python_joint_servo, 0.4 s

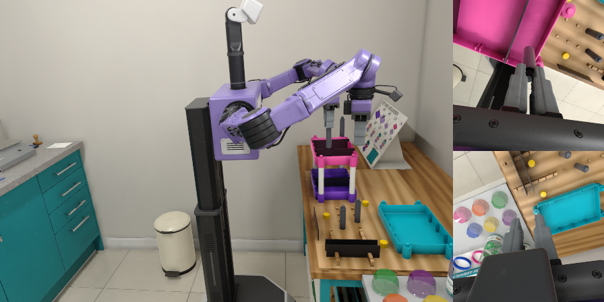R joints 124 73 80 106 -20 -140 -80, 440 -360 1217, 0 0 -100, 19 98 0, 18. L joints 109 27 90 109 -34 -113 -47, 402 24 1157, 0 -1 -100, 24 -97 1, 11. Torso joints 836. Base. Camera 232 -1342 1550, -17 93 -33, 98 15 -9
right.servo_j([2.160, 1.276, 1.399, 1.846, -0.346, -2.443, -1.404])
right.gripper.move(0.018)
left.servo_j([1.896, 0.475, 1.578, 1.896, -0.600, -1.974, -0.823])
left.gripper.move(0.011)
torso.move(0.836)
base.move(0.000, 0.000, 0.000)

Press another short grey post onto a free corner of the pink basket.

right.servo_j([2.159, 1.277, 1.399, 1.848, -0.348, -2.441, -1.405])
left.servo_j([1.941, 0.870, 1.583, 2.129, -0.496, -2.087, -0.908])
left.gripper.move(0.000)
